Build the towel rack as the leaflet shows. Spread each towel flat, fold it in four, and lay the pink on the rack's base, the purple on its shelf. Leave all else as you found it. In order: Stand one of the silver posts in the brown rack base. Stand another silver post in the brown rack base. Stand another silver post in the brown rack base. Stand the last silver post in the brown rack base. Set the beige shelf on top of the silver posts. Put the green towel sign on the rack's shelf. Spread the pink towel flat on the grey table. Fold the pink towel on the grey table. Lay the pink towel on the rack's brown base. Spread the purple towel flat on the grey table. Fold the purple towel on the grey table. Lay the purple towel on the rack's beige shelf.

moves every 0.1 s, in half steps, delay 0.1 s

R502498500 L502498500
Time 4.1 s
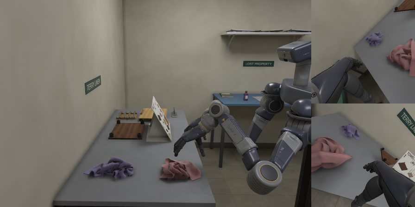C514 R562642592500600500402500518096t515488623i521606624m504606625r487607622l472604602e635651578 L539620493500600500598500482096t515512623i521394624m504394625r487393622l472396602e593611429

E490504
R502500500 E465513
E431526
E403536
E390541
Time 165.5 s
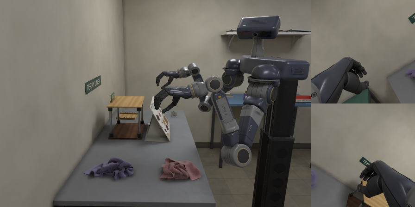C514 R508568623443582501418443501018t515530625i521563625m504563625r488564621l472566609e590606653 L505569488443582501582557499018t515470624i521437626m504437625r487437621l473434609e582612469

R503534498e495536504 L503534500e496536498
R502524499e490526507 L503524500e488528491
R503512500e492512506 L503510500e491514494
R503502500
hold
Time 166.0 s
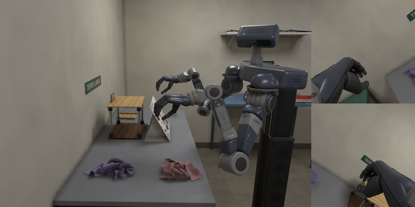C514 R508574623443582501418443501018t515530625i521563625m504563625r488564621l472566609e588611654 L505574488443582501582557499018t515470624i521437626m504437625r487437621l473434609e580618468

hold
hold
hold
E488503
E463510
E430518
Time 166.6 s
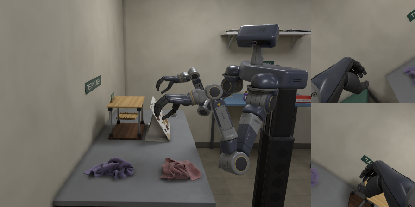C514 R508574623443582501418443501018t515530625i521563625m504563625r488564621l472566609e588611654 L505574488443582500582557499018t515470624i521437626m504437625r487437621l473434609e581618468

E398526
E375531
L503500500 E363534
E364534
E379530
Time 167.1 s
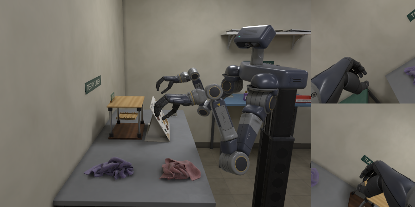C514 R508574623443582501418443501018t515530625i521563625m504563625r488564621l472566609e588611654 L505574488443582501582557499018t515470624i521437626m504437625r487437621l473434609e581618468

E406524
E441515
hold
hold
hold
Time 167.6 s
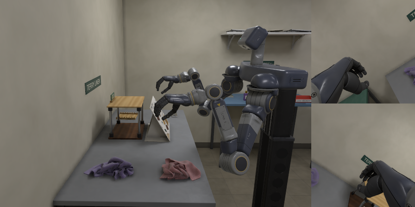C514 R508574623443582501418443501018t515530625i521563625m504563625r488564621l472566609e588612654 L506574488443582500582557499018t515470624i521437626m504437625r487437621l473434609e581618468

hold
hold
hold
L509512505498506498500t500502500i500498500m500498500r500497500l500498500
L518530512496514497500t500511500i500489500m500489500r500489500l500490500
L529552521493524493500t500514500i500486500m500486500r500486500l500487500
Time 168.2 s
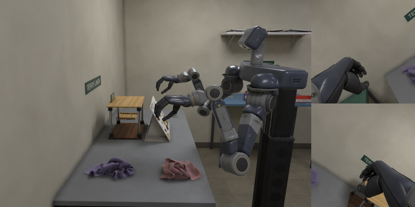C514 R508574623443582501418443501018t515530625i521563625m504563625r488564621l472566609e588612654 L506577489444583501583556495020t515471624i521436626m504435625r487435621l473433610e582619468

L540570527491532489500l500489500
L544582533490538487500
L545586535488540485500
L545586535488540485500
L545588535488540485500
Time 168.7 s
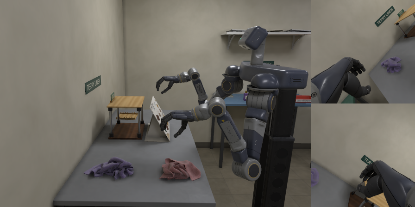C514 R508574623443582501418443501018t515530625i521563625m504563625r488564621l472566609e588612654 L518598498456589510581545463046t515484624i521423626m504423625r487422621l473420610e597629476

L545588535488540485500
L545588537488540485500
L545588537488540485500
L545588535488542485500
L545588537488542485500
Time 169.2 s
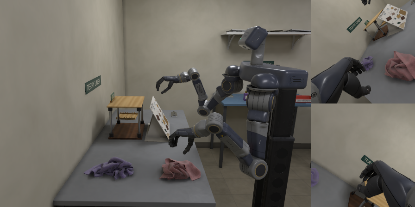C514 R508574623443582501418443501018t515530625i521563625m504563625r488564621l472566609e588611654 L532626510475596514563527427046t515484624i521423626m504423625r487422621l473420610e612636491

L545588537488540485500
L545588537488540485500
L545588537488540485500
L545584535488538487500
L540576531489534489500
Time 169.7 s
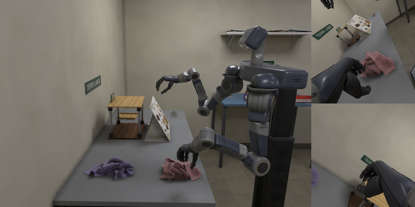C514 R508574623443582501418443501018t515530625i521563625m504563625r488564621l472566609e588612654 L543648519491599510536512407046t515484624i521423626m504423625r487422621l473420610e618636499

L531558524493526491500
L520536516495518493500
L509516507
L504504500500502500500
hold
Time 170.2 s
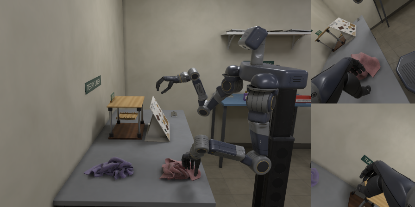C514 R508574623443582501418443501018t515530625i521563625m504563625r488564621l472566609e588612654 L549660524499600505519505402046t515484624i521423626m504423625r487422621l473420610e621636502

hold
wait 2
L500498498
hold
L500500498
hold
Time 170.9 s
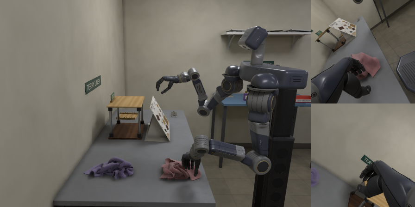C514 R508574623443582501418443501018t515530625i521563625m504563625r488564621l472566609e588612654 L549660524499600505519505402046t515484624i521423626m504423625r487422621l473420610e621636502

hold
hold
L505506507500506500500t500497500i500501500r500504500l500505500
L506512519500512500500t500491499i500504500m500502500
L508522533502522500500t500497500i500501500m500501500
L511528543502528500500t500492499i500504499m500503499
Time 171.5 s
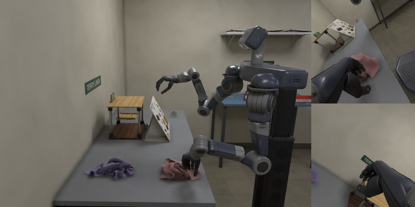C514 R508574623443582501418443501018t515530625i521563625m504563625r488564621l472566609e588612654 L549662527499600505512505401039t515479624i521425626m504424625r487425621l473424610e620636501

L511532543502528500500t500501500i500502500m500503500
L511532537502524500500t500497500i500503500m500501500
L507530521502514502500t500504500i499500500m500501500
L503528510500506502500m500501500
L502526502500502500500t500503500i500499500
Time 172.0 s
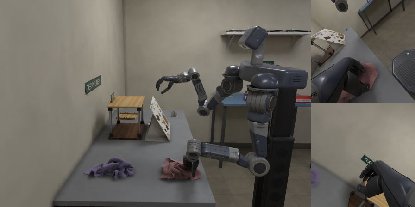C514 R508574624443582501418443501018t515530625i521563625m504563625r488564621l472566609e588612654 L551670536501600507492507401035t515477624i521428625m504426625r487426621l473424610e619636499

L502520498
L502514498
L502508498
L502506498
Lt500500501
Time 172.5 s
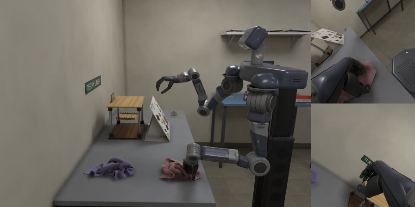C514 R508574623443582501418443501018t515530625i521563625m504563625r488564621l472566609e588612654 L551674536501600507491507401037t515479624i521427625m504427625r487426621l473425610e619636499

Lr501501500
hold
Lt500497500i500504500m500504500r500504500l500502500
Lt500495500r500505500l500503500
Li500505500m500504500
Lt500495500i500505500m500504500r500505500l500503500
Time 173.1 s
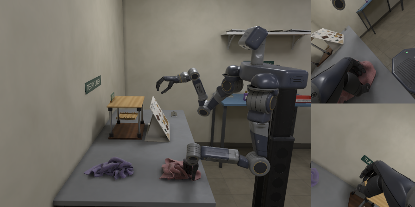C514 R508574623443582501418443501018t515530625i521563625m504563625r488564621l472566609e588612654 L551674536500600507491507401030t515476624i521431625m504431625r488430621l473427610e619636499

L502504500t500495500m500504500l500504500
Li500505500m500504500r500505500
Lt500495500i500505500m500504501r500505500l500504500
L504506498t500495500i500505500m500504501r500505500l500505500
Li500505500m500504500r500505500l500506500
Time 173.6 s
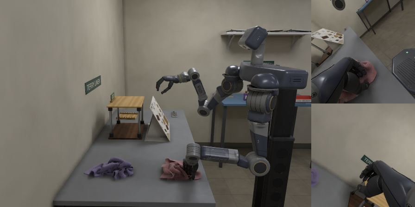C514 R508574624443582501418443501018t515530625i521563625m504563625r488564621l472566609e588612654 L551675537500600507491507401017t515470624i521438625m504437625r488437622l473433610e619636499

Lt500495500i500505500m500505500r500505500l500506499
L502506498t500495500i500505500m500505500r500505500l500506499
Lt500495500i500506500r500505500l500505500
Lt500495500i500506500m500504501r500505500l500504500
Lt500494500i500506500m500504501r500505500l500504500
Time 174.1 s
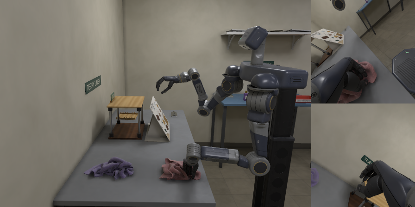C514 R508574624443582501418443501018t515530625i521563625m504563625r488564621l472566609e588612654 L551674537500600507491507401004t515464625i521446626m504444625r488444622l473442609e619636499

Lt500494499i500507498m500505500r500506500l500505500
Lt500492499m500506499r500506499l500505500
Lt500496499m500506500r500507499l500505500
Lt501492498i499503499m501502499l500505500
L502506496t501485495i499507498m501503498
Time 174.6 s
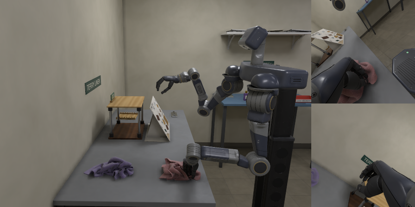C514 R508574624443582501418443501018t515530625i521563625m504563625r488564621l472566609e588612654 L551674537500600507491507401000t515463626i522449625m503448626r487450622l472449609e619636499

Lt502477492i499510496m501505497
Lt502476491i499511495
hold
hold
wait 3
L502496498
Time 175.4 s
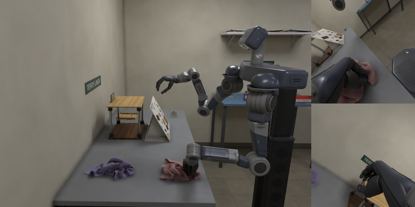C514 R508574624443582501418443501018t515530625i521563625m504563625r488564621l472566609e588612654 L551674537500600507491507401000t515461625i522451625m504447626r487451622l473451609e619636499

L502490498
L502478498i498509497
L502466498
L502460500
L504460500t502479492i498510496m500508497
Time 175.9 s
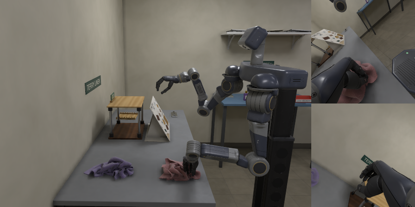C514 R508574623443582501418443501018t515530625i521563625m504563625r488564621l472566609e588611654 L551669536501600507491507401000t515459625i522452625m504447626r487453622l473451609e618636498

L504470500
L502480498
hold
hold
L502500500
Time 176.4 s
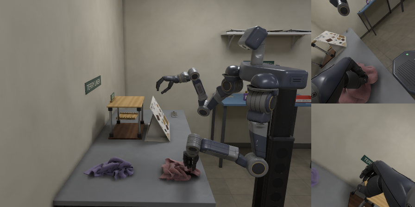C514 R508574623443582501418443501018t515530625i521563625m504563625r488564621l472566609e588611654 L551663536501600507491507401000t514459625i521452625m503447626r487453622l473451609e616636497

hold
Rt500496500i500504500m500504500r500504500l500504500 L502498500
R504498498t500488500i500512500m500513500r500512500l500512500 L502490500
R505498495t500488500i500512500r500512500l500512500 L502480498
R509500493 L502464498
R513502490500498500500 L500448500500498502500
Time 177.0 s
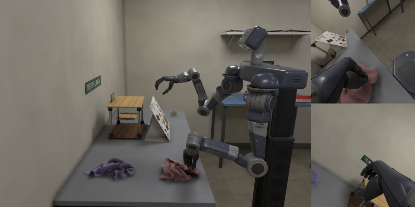C514 R508574623443582501418443501040t515520625i521575625m504575625r488575622l472577610e588611654 L551660536501600507491507401000t514459625i521452625m503447626r487453622l473451609e615636496

R517514488502492498500 L498434502505496505500
R519528488505484493500 L495422505507490511500
R520546485507472489500 L489408509512484519500
R524562483508464487500 L484400514517480524500
R524568481508460487500 L482396516517478526500
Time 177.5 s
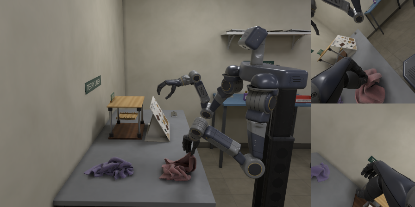C514 R514584619450586495416450481043t515518625i521576625m504576625r488577622l472579609e597618652 L548635539486598515501515401000t514459625i521452625m503447626r487453622l473451609e610636492

R524570481508458485500 L482394516518478528500
R524570481508456485500 L482394516519478528500m502508496
R524572479510456487500e529514490 L480396519519476528500e467490478
R526572481510458487500e524510495 L480396519519476528500e459488475
R526572481510458485500 L482394516520478530500
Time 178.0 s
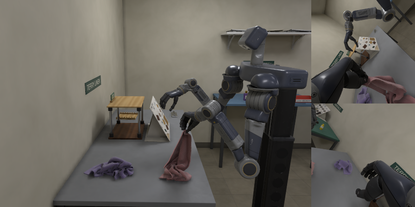C514 R520603614464592486424462447043t515518625i521576625m504576625r488577622l472579609e605623648 L542608544459588524515532406000t514459625i521452625m504446627r487453621l473451609e603634488

R524570479510458485500 L482394518520478530500
R524572479510458485500 L482396518519476528500
R524572479510458485500 L480396519519476528500
R524570481510460485500 L480398521518478528500
R520562483508464487500 L482400520515480526500
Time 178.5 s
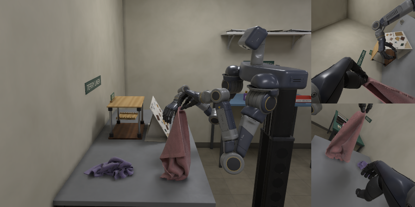C514 R527623608485598484447479418043t515518625i521576625m504576625r488577622l472579609e607624646 L535578549432569526523553418000t514458625i521452625m504446627r487453621l473451609e584627484

R518550484507470489500 L485404522515484522500
R513532490505480493500 L485414524510490515500
R507516495504490498500 L487422526505494507500
L489426526
L489428526
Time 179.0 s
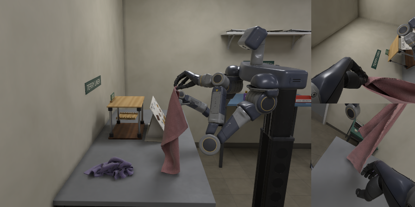C514 R530634606495599487464486408043t515518625i521576625m504576625r488577622l472579609e605624646 L529552557421556523523563426000t514458625i521452625m504446627r487453621l473451609e556604491

R502498498500500500500 L489428527
L489430526
L490440519
L491458511
L496486497
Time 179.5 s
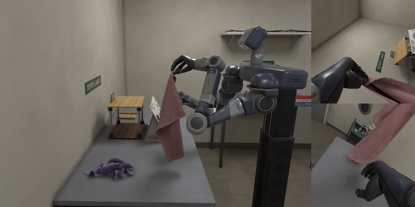C514 R530634606495599487464486408043t515518625i521576625m504576625r488577622l472579609e605624646 L526536563421557523523563426000t514458625i521452625m504446627r487453621l473451609e546588498

L498514484
L501534474
L502544468
L502546468
L502546468
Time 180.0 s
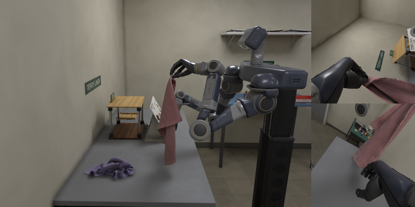C514 R530634605495599487464486408043t515518625i521576625m504576625r488577622l472579609e605624646 L524544557421556523523563426000t514458625i521452625m504446627r487453621l473451609e551597493

R501502494 L504544463
R501504488 L503542455e550556460
R500508480e498500500 L501538443e555554457
R497510472 L500536436
R494512470 L500534432
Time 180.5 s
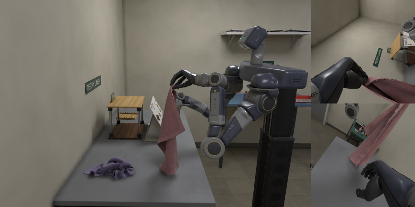C514 R530636601495599487464486408043t515518625i521576625m504576625r488577622l472579609e605624646 L524556544421556523523564426000t514458625i521452625m504446627r487453621l473451609e565613483

R496514468 L502532429
R496516468 L502534429
R496514468 L502536431
R494514466 L502540431498498498500
R494516465 L500544430497498494500
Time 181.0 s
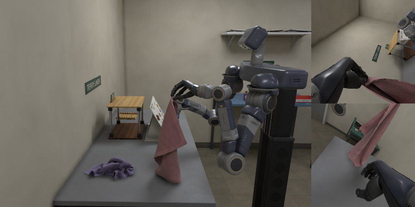C514 R528640593495599487464486408043t515518625i521576625m504576625r488577622l472579609e603626642 L524566524421556523524563426000t514458625i521452625m504446627r487453621l473451609e585626479

R495518462502500500500 L502552429495500493500
R493520461504500500500 L504558431495500491500
R493520459504500500500 L504560431495498491500
R493520457504500500500 L504560431493498491500
R493520459504500500500 L503560429493498489500
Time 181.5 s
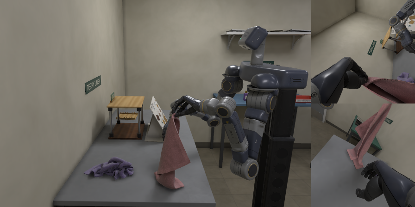C514 R526645583496599490464489407043t515518625i521576625m504576625r488577622l472579609e600626640 L524580507425563520528559424000t514458625i521452625m504446627r487453621l473451609e597631481

R493518459504500500500 L503560429495498489500
R493518459e477494497 L504560431495498489500
R493520459502500500500 L502560431493498489500
R493520461504500500500 L502556435493498491500
R495516462 L503552439495498491500
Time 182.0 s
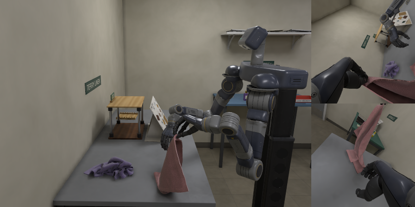C514 R523651571497600494464493407043t515518625i521576625m504576625r488577622l472579609e594625638 L525598487431571515535551421000t514458625i521452625m504446627r487453621l473451609e604633484

R497512472502500500500 L504540453497500492500
R498508484 L505524471497500494500
R501502494 L503510488
R502500500
hold
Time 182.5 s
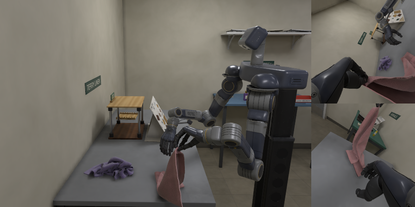C514 R522654565498600495464495407043t515518625i521576625m504576625r488577622l472579609e590625636 L525606478435575514538547420000t514458625i521452625m504446627r487453621l473451609e605633483

hold
hold
hold
R502498500 L502498502
hold
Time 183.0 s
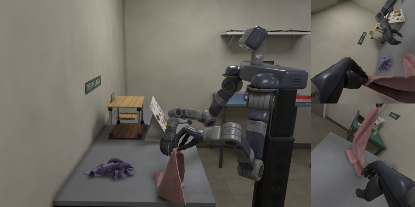C514 R522654565498600495464495407043t515518625i521576625m504576625r488577622l472579609e590625636 L525606478435575513538547420000t514458625i521452625m504446627r487453621l473451609e605633483

hold
L502498502
hold
hold
hold
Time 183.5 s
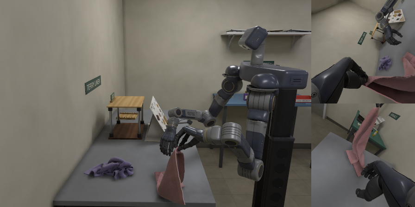C514 R522654565498600495464495407043t515518625i521576625m504576625r488577622l472579609e590625636 L525606478435575513538547420000t514458625i521452625m504446627r487453621l473451609e605633483

hold
hold
hold
hold
hold
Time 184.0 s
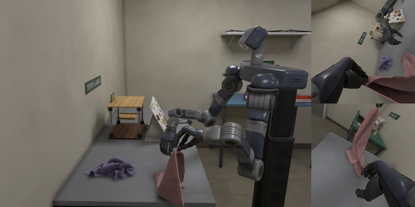C514 R522654565498600495464495407043t515518625i521576625m504576625r488577622l472579609e590625636 L525606478435575513538547420000t514458625i521452625m504446627r487453621l473451609e605633483

hold
R493510493500492500500t500502500i500499500m500499500r500498500l500499500
R484520482500480500500t501505499i500498500l500498500
R475532473502466500500t501510499i500496500m500498500
R468542466502458500500t500499500i500499500
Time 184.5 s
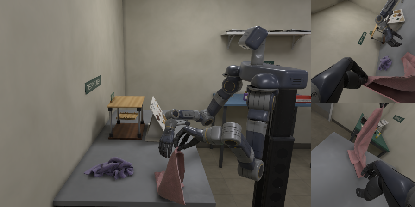C514 R518658562499600496478496402036t515523624i521574625m504575625r488575622l472577609e583621634 L525606478435575513538547420000t514458625i521452625m504446627r487453621l473451609e605633483

R467546462500458500500t500497500
R471544461500462500500
R484540466500474500500t500498500
R495534472500486502500 L504498502
R501526476
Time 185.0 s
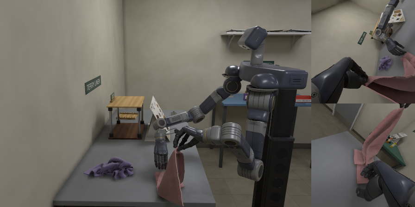C514 R512669552501600496507496400039t515520624i521574625m504574625r488575622l472577609e569615625 L525606478435575513538547420000t514458625i521452625m504446627r487453621l473451609e605633483

R503518475
R505510473
R505506473
R502508484
R503510492
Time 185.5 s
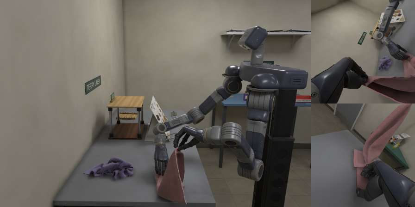C514 R512674545500600497508497400039t515520624i521574625m504574625r488575622l472577609e567615619 L525606478435575513538547420000t514458625i521452625m504446627r487453621l473451609e605633483

R503508496
R504508500
R502506502
R502504502
Rm500501501
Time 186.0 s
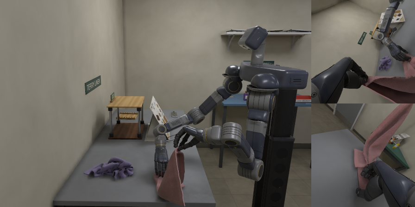C514 R512675544500600496508496400039t515520624i521574625m504573625r488575621l472577609e567615618 L525606478435575513538547420000t514458625i521452625m504446627r487453621l473451609e605633483

hold
Rt500504501i500497501m500497501r500496500l500497500
Ri500496500m500496500r500495500l500496500
R502506502t500505500i500495500m500495500r500495500l500496500
Rt500506500i500494500m500495500r500495500l500495500
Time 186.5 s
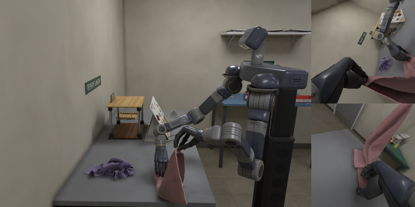C514 R512675544500600496508496400033t515522625i521570625m504570625r488570621l472573609e567615618 L525606478435575513538547420000t514458625i521452625m504446627r487453621l473451609e605633483

R502506504t500507499i500495500m500495500r500495500l500495500
Rt500506499i500494499m500495500r500495500l500495500
Rt500506499i500494499m500495500r500495500l500495500
Rt500504500i500495500m500496500r500495500l500494500
Ri500496500m500496500r500495500l500494500
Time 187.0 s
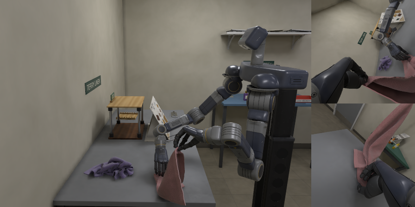C514 R512675543500600496508496400017t515531624i521563625m504562625r488562621l472565609e567615618 L525606478435575513538547420000t514458625i521452625m504446627r487453621l473451609e605633483

Rt500503500i500496500m500496500r500495500l500494500
Rt500504500i500495500m500496500r500495500l500494500
R503508506t500504500i500495500m500496500r500495500l501494500
Rt500504500i500495500m500496501r500495500l501494500
Rt500504500i500494500m500496501r500495500l500494500
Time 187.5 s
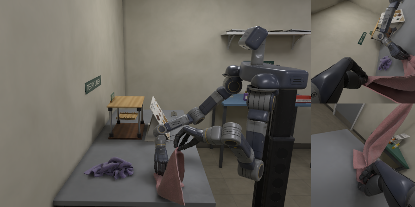C514 R512675543500600496508496400006t516535624i521558626m504556625r488554622l473555610e567615618 L525606478435575513538547420000t514458625i521452625m504446627r487453621l473451609e605633483

R503506506t499504500i500494500m500496500r500495500l500494500
Rt499505500i500493499m500495500r500495500
R503508506t500506500i500493499m500495500
Rt500508499i500498499m500495500
Rt500506499i499496499m500499500
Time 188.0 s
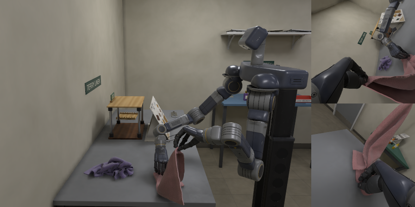C514 R512675543500600496508496400001t515536626i522553626m504551626r488547622l472549610e567615618 L525606478435575513538547420000t514458625i521452625m504446627r487453621l473451609e605633483

Rt501514495i499492497m500497498
R503508506t502520493i499488496m500495498
Rt502525490i499486494m500494497
hold
Ri498487495
Rt503524491
hold
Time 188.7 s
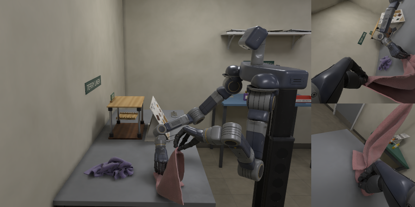C514 R512675543500600496508496400000t514538625i523552626m504551625r488547622l472549610e567615618 L525606478435575513538547420000t514458625i521452625m504446627r487453621l473451609e605633483

hold
hold
R503498508
R505486511 L502498504
R506468513 L503498508
R506452515 L505498509
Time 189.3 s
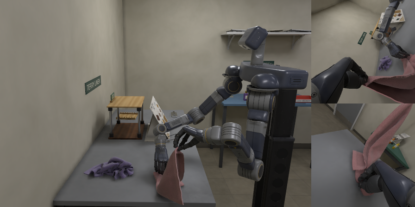C514 R513673545500600496508496400000t514540625i523551626m503551625r488547622l472549610e567615620 L525606478435575513538547420000t514458625i521452625m504446627r487453621l473451609e605633483

R508444519 L505498509
R509442521t503516493m501495498 L505498509
R512440531497504504500 L504500514
R515440542495510509500t502507498i498495498m501498499r500502500l500501500e530510547 L504500520
R521440556492514513500m500498499r500504500l500504500e551520554 L507498525500502502500
